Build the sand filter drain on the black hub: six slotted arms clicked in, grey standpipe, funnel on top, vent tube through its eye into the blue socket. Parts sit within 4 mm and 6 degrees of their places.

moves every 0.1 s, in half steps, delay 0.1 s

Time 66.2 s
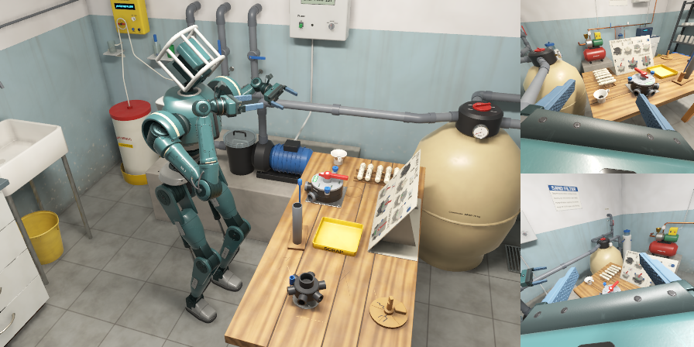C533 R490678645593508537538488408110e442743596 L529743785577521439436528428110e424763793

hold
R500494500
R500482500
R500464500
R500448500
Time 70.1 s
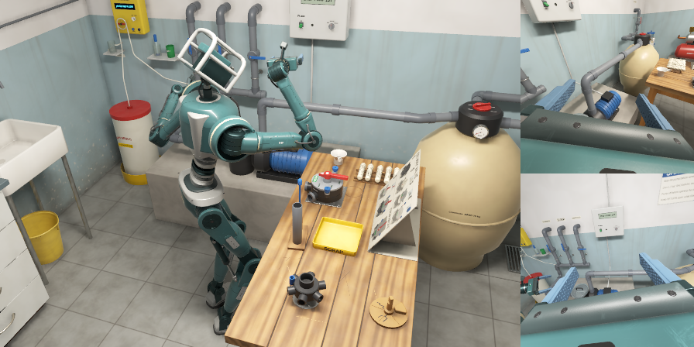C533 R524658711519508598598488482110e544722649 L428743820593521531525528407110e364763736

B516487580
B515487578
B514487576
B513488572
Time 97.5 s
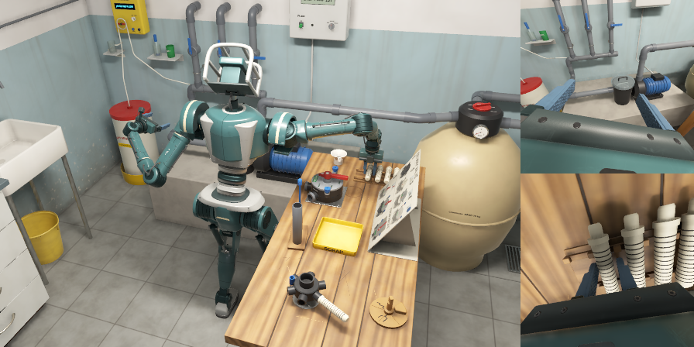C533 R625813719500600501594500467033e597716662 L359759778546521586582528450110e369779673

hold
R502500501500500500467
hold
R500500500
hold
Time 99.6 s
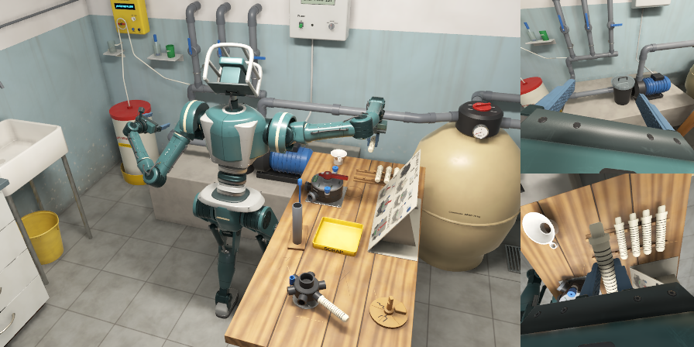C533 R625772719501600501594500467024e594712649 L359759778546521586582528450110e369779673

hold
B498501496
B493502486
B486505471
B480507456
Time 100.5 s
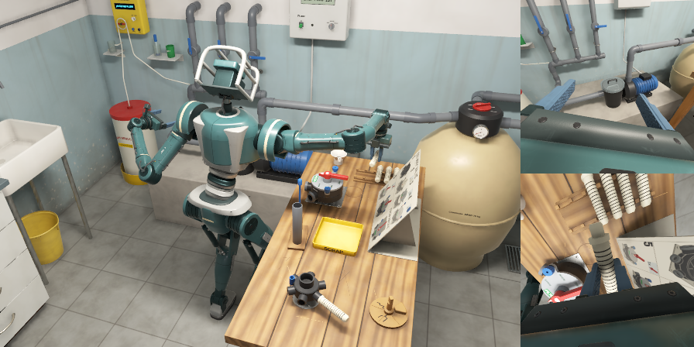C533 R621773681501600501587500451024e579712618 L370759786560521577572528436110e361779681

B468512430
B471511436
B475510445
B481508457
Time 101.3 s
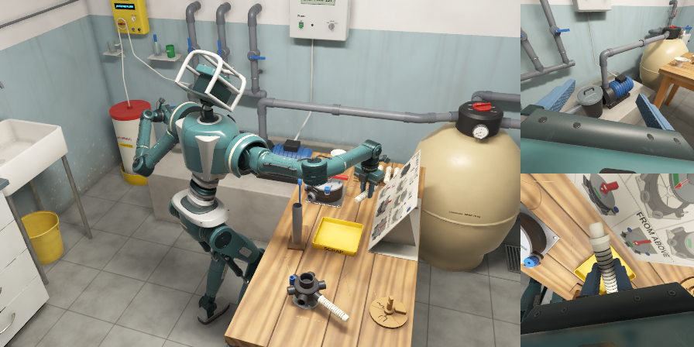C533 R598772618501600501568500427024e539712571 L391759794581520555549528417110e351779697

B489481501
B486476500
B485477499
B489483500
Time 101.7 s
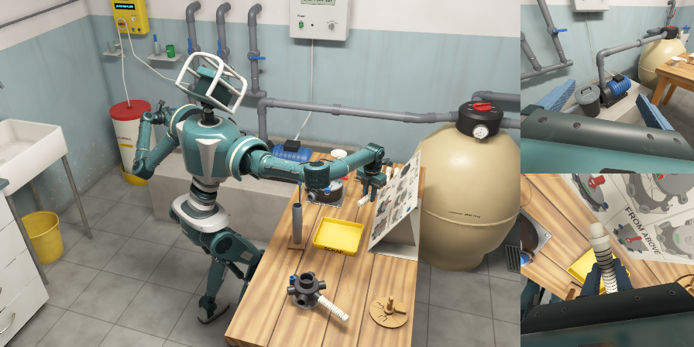C533 R600772611501600500568500427024e541712564 L392759786581521555549528418110e353779689

B495492500
hold
hold
hold
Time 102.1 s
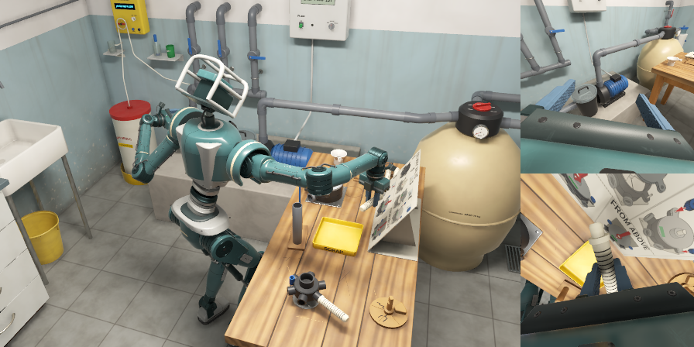C533 R601772605501600501568500427024e542712558 L393759781581521555549528418110e354779683

hold
R500500500
hold
hold
R498514493500498500500
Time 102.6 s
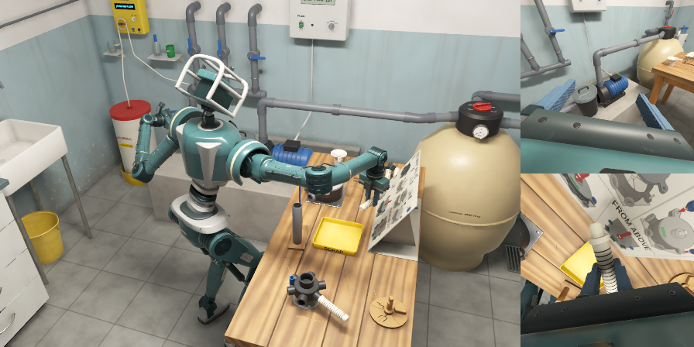C533 R601772606501600500568500427024e542712558 L393759781581521555549528417110e353779684

R494532484498496499500
R488548466497494497500
R483558454497490495500e471632459
R479558447497488495500e457670468
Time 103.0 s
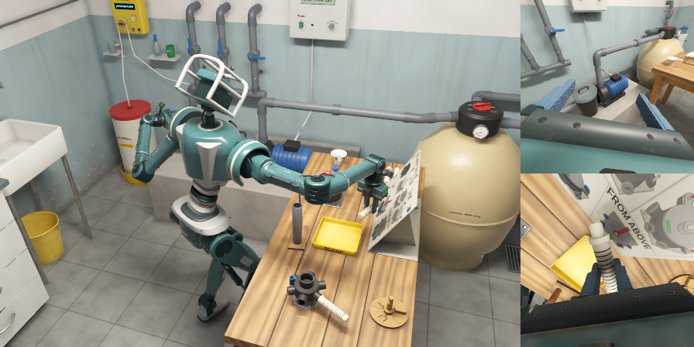C533 R599780600503600499571497429024e540719555 L393759781581521555549528417110e353779684

R475550429495490497500e445648480
R469536420493490494500e435610481
R463528406493488494500
R459520396493486494500e419546469
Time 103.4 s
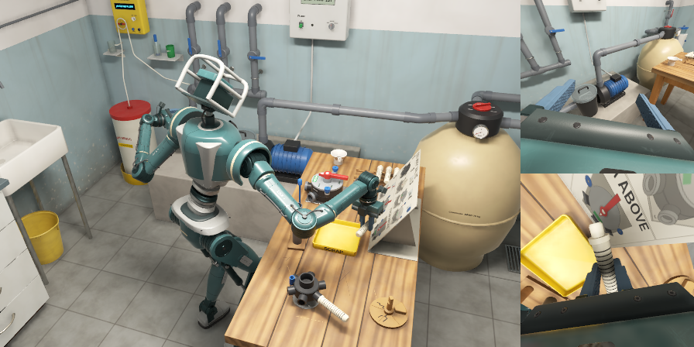C533 R593790584507600496576492435024e528751549 L393759781581521555549528417110e353779684

R458512392493486494500e419526469
R457504394493486494500
R456500398493486494500
R456498398493486494500
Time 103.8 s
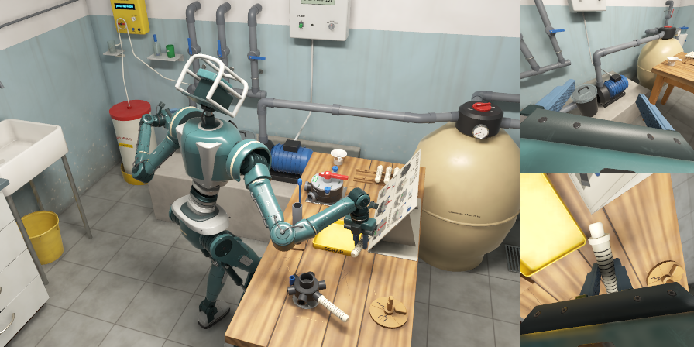C533 R584793561512599493582486444024e510760543 L393759781581521555549528417110e354779684

R454494399494486492500
R451494401494486492500
R450492400495488495500e433510495
R449492402496488493500e441516503
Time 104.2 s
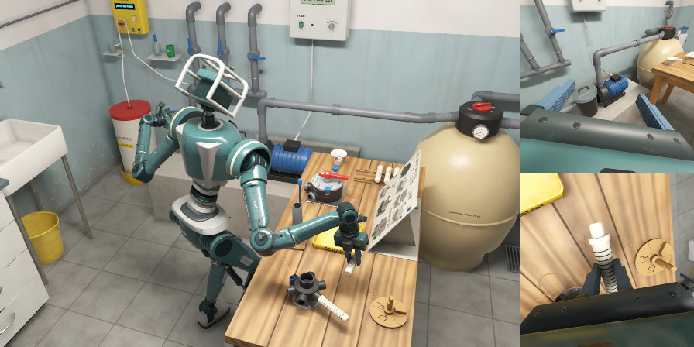C533 R574792540519598490586479453024e494763540 L393759781581521555549528418110e354779684

R447494403496486493500e441512503
R444494405496486493500e442500499
R441494408496488493500e446496500
R439496410495488495500e448494503
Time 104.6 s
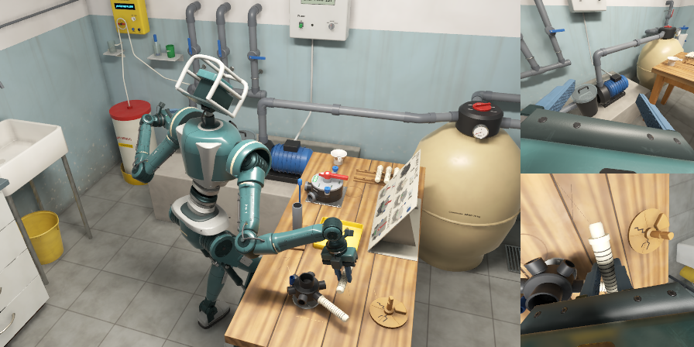C533 R562790519525596490589473462024e481765541 L393759781581521555549528418110e353779684

R434500413497490495500e453494504
R429506417499494498500e468512512
R423514424e472516513
R418524435e463508513
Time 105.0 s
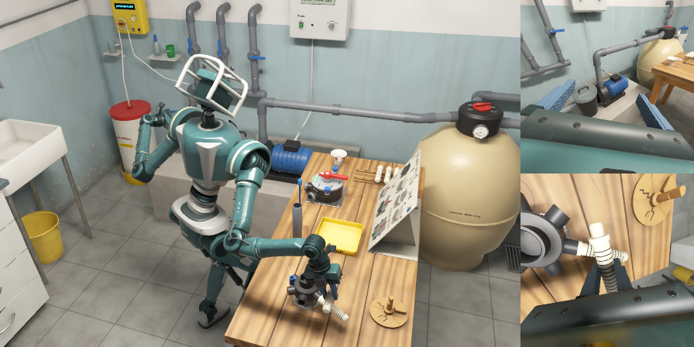C533 R547791500529595490590469468024e471765542 L393759781581521555549528417110e353779684

R412532448e452504517
R412542467e448510524
R417552485500500500500e448520532
R432552499
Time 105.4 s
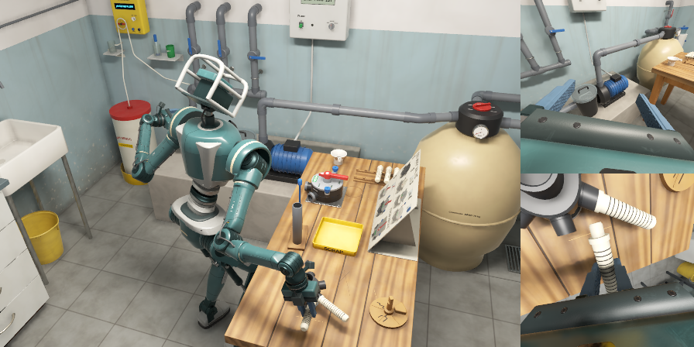C533 R528799490529595490590469468024e462767546 L393759781581521555549528417110e353779684

R453540506
R473524508
hold
R498504501
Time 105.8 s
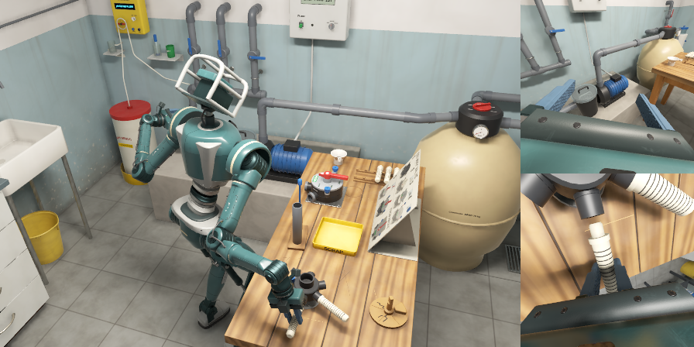C533 R519806491529595489590469468024e454770552 L393759781581521555549528418110e353779684

hold
hold
R505498505
R508498510
R508498517502498501500
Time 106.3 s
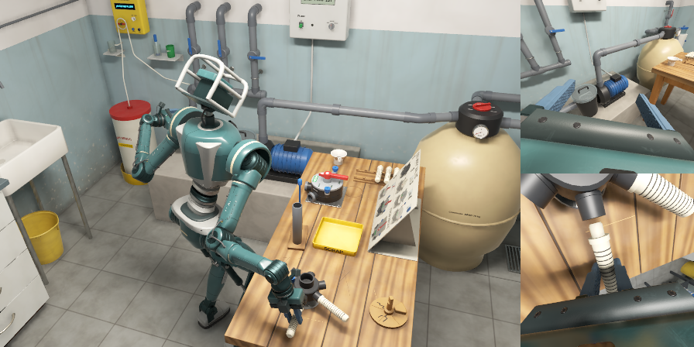C533 R520806492529595489590469468024e454771552 L393759781581521555549528417110e353779684

R507500520
R509500523
R510500523502500499500
R509500521505498497500e502512507
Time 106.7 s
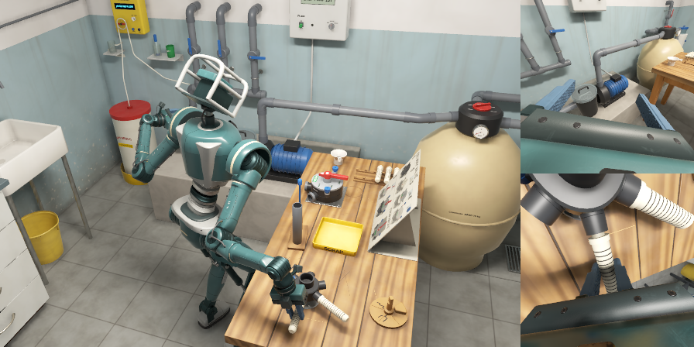C533 R521806496529595491590470469024e453771553 L393759781581521555549528417110e353779684

R513498522507496498500
R516498527507494498500
R517498531507494496500
hold
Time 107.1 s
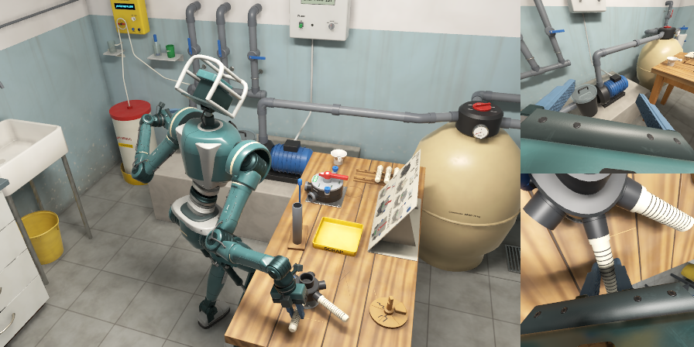C533 R521806496529595491590470469024e453773553 L393759781581520555549528418110e353779684

hold
R511498520505496497500
R506498510502498499500
R501498502501500498500
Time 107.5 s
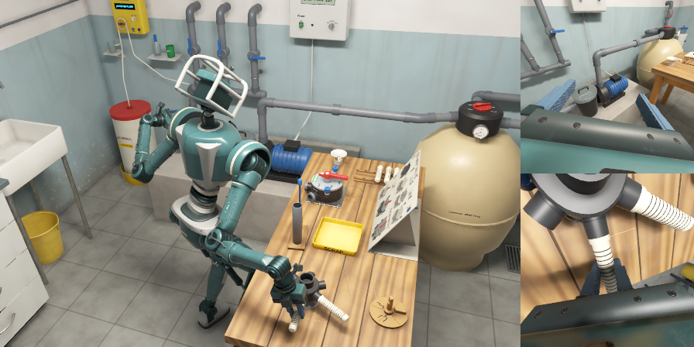C533 R521806496529595491590470469024e453773554 L393759781581520555549528418110e353779684

R499498496498500499500
R499498496
hold
hold
R499498496498502499510
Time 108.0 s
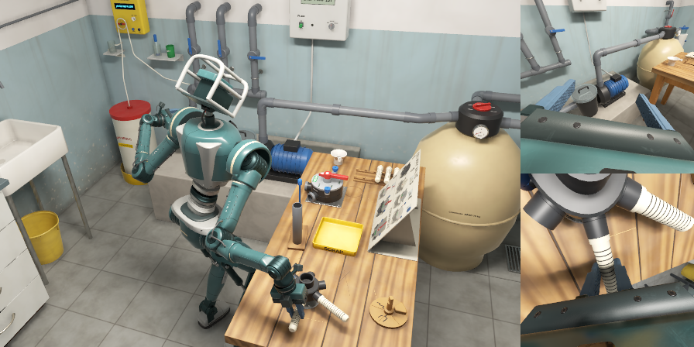C533 R521806496529595491590470469024e453772553 L393759781581521555549528418110e353779684

R499498496498502499509
hold
hold
R498496499
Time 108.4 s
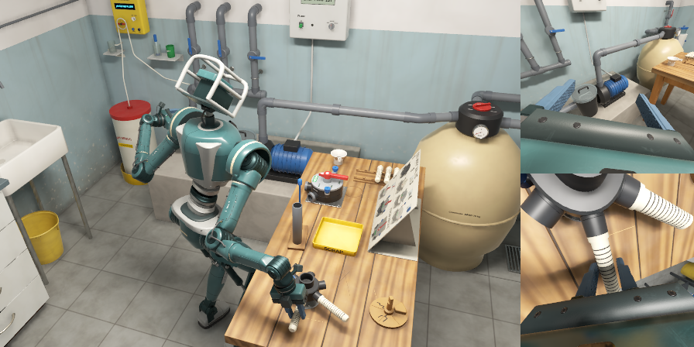C533 R521806496529595490590469468033e453772553 L393759781581521555549528417110e353779684

R496486501
R495470505e497494497
R497454510e497490495
R514444516e505484487
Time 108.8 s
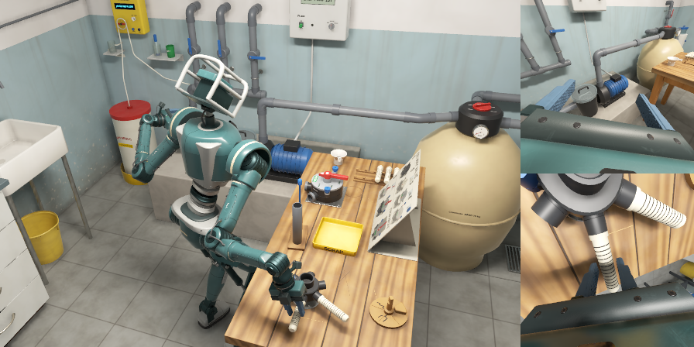C533 R520802497529595490590469468033e452771553 L393759781581521555549528418110e353779684

R540440523e521482476
R565444529501502502500e539484469
R585454532503504503500e557486463
R594468535503508503500e569486464
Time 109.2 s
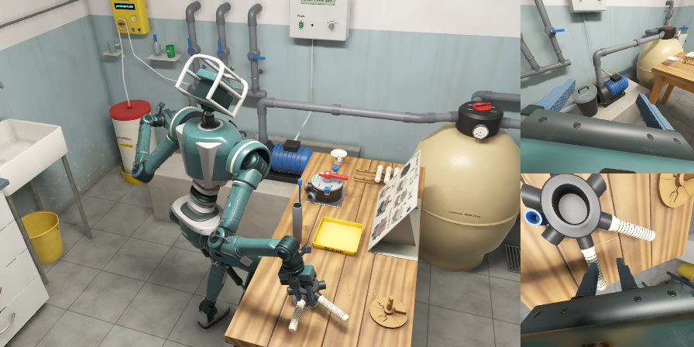C533 R530789502528595490590470467033e457768549 L393759781581521555549528418110e354779684

R598480536505510503500e578488471
R599488540507510504500e583490476
R598496544507512504500e584490480
R594500551507512504500e582492488
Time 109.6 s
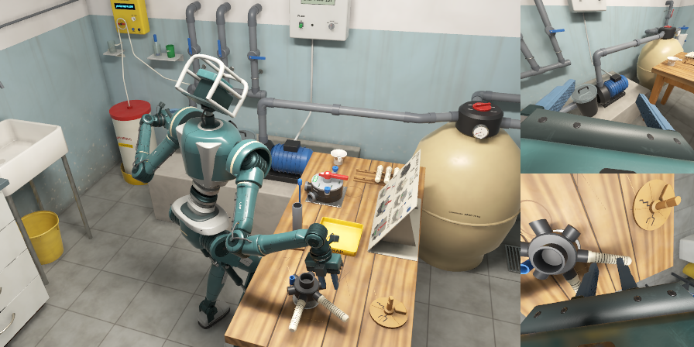C533 R552785510524597493588475459033e473765542 L393759781581521555549528417110e353779684

R593500557507510504500e580492494
R589500564507510504500e577492499
R581498571510512503500
R575494577510512503500
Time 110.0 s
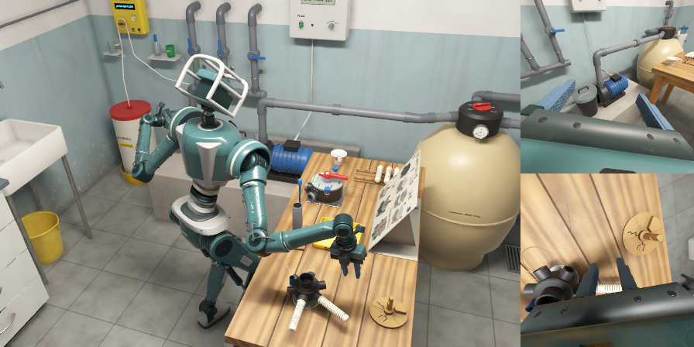C533 R571785524520598497585481451033e491763540 L393759781581521555549528417110e353779684

R571492583508512502500
R567490586508510502500e558470501
R562486588510510503500e556464500
R554484593510512503500
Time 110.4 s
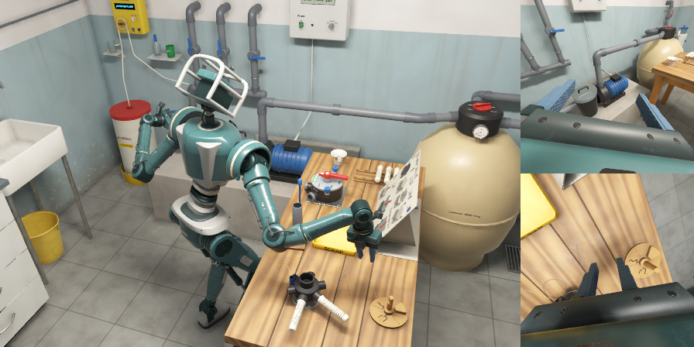C533 R586783542518598501581486443033e505759541 L393759781581521555549528417110e353779684

R553482597510512503500
R549478597510510503500
R545476598508510500500
R541474597508512500500
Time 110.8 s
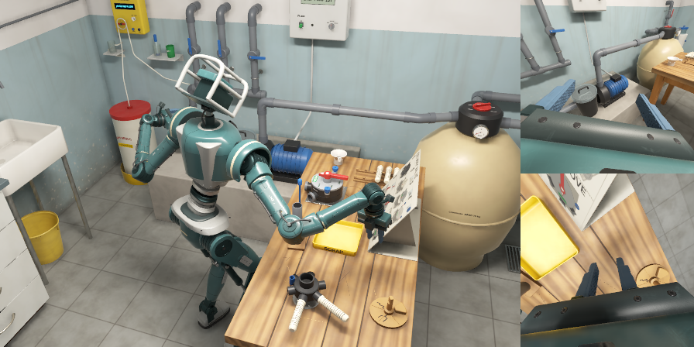C533 R597779563516599507576492435033e518752543 L393759781581521555549528418110e353779684

R538472599510512503500
R537472596510510503500
R534472593510510501500
R525476579508508500500
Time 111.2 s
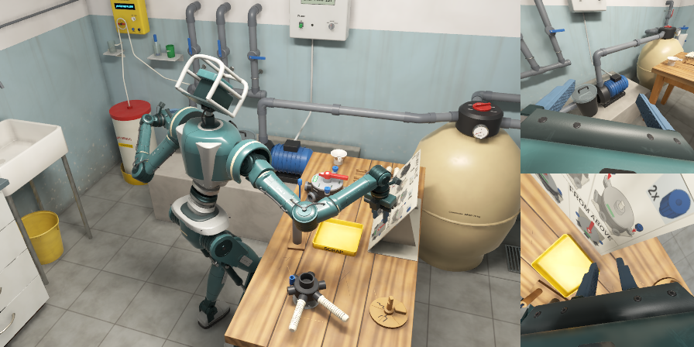C533 R606773584515598511570498429033e530741547 L393759781581521555549528417110e353779684

R516482556504506499500
R510490532
hold
R501500502
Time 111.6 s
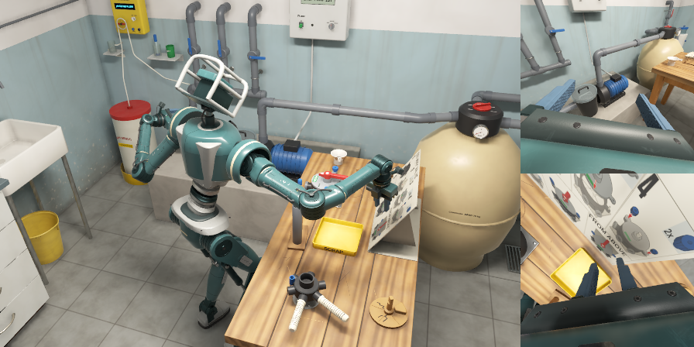C533 R609769595515598513567499426033e536731551 L393759781581521555549528417110e353779684

R500500500502500501500
hold
hold
B501500504
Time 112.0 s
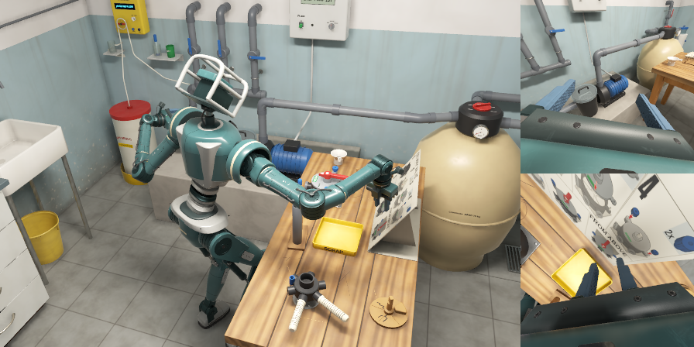C533 R609769595515598514567500426033e536731551 L393759781581521555549528417110e353779684

B504500514
B509500529
B513500543
B516500555
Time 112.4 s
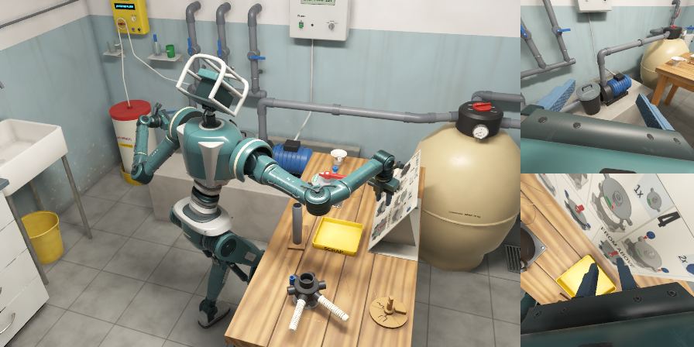C533 R613769606514598515572500430033e541731556 L387759780577520560554528421110e353779681

B519501565
B521501571
B521501572
B521501570
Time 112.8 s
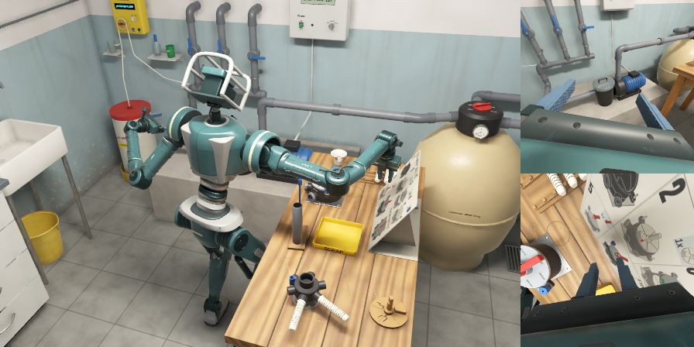C533 R623769648511598517584500446033e561731583 L367759773564521574569528433110e353779670

B519501566
B517500558
B513500546
B509500532
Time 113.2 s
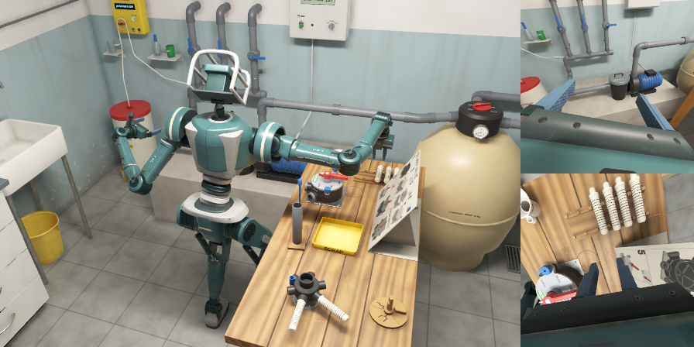C533 R625769688507598519593500463033e577731614 L350759763549521585580528447110e356779659

B505500518
B506499505
B516495499
B530491499
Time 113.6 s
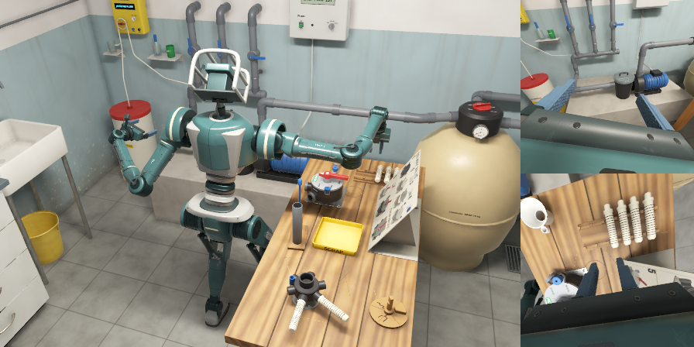C533 R625769699507598519594500467033e581731626 L346759761545520587582528451110e357779656

B541488500
B541488500
B531491500
B515496500
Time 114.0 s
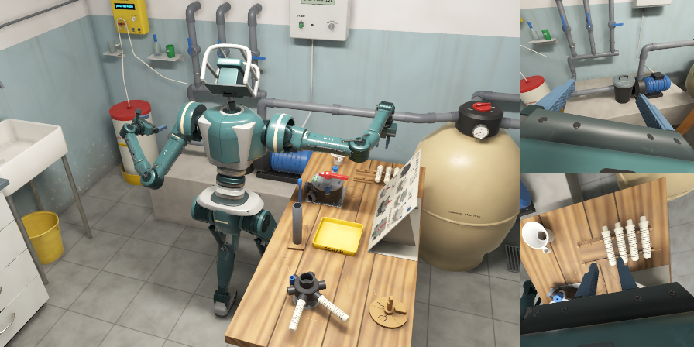C533 R635770713507598519594500467033e591731637 L357759775545521587582528450110e367779669

hold
hold
hold
hold
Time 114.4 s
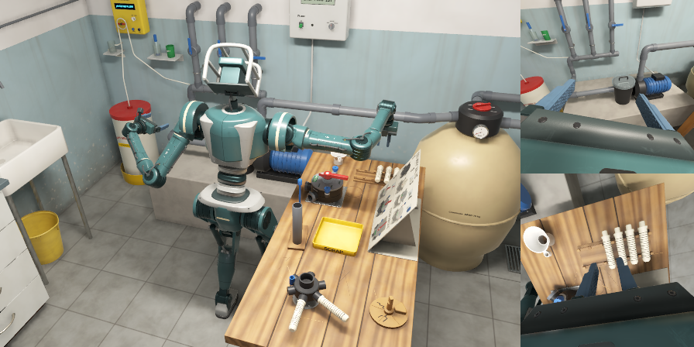C533 R636769714507598519594500467033e593731641 L358759776545520587582528451110e369779672

hold
hold
R500512500
R500528500
R501552498
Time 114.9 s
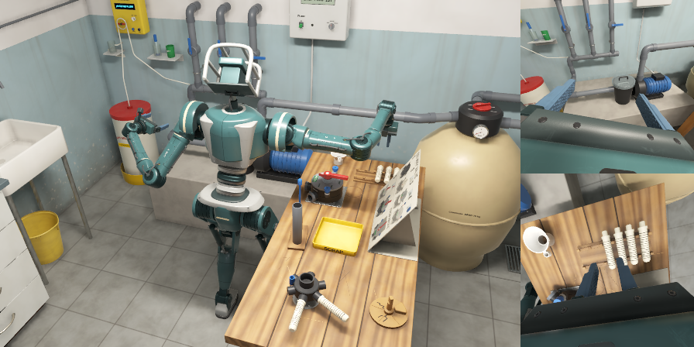C533 R636770714507598520594500467033e593731640 L358759776545521587582528450110e369779672

R501570498
R501580498
R501582498
R501580496
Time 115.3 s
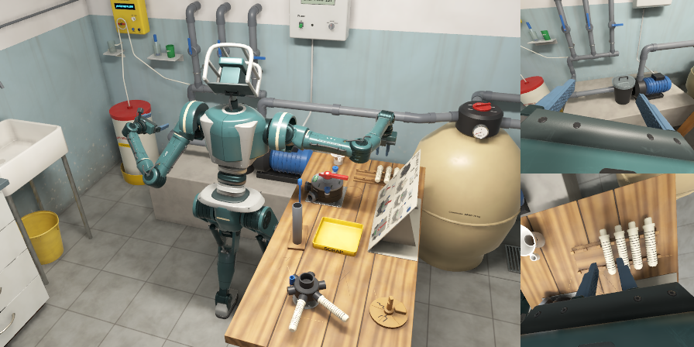C533 R637784714507598519594500467033e592734639 L358759776545521587582528450110e369779672

R501574496
R501556498
R500536500
R500516500
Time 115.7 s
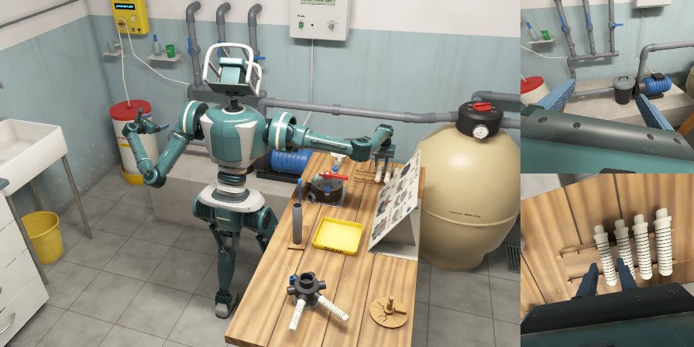C533 R637800713507598519594500466033e593733640 L358759776545521587582528450110e369779672

hold
R500500500
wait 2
R499506502
R498516506
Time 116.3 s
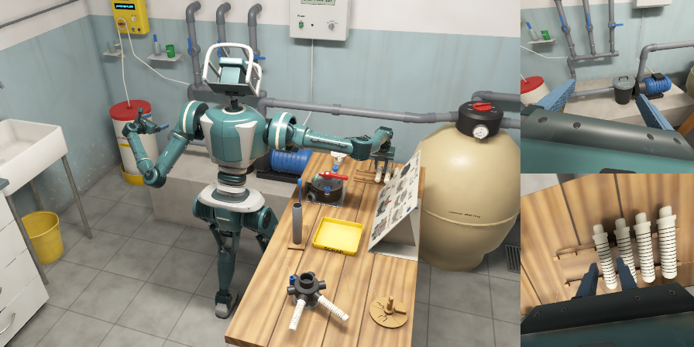C533 R637802713507598519594500466033e593732641 L358759776545521587582528450110e369779672

R498524508502500499500
R500530508
R499534504
R499530502
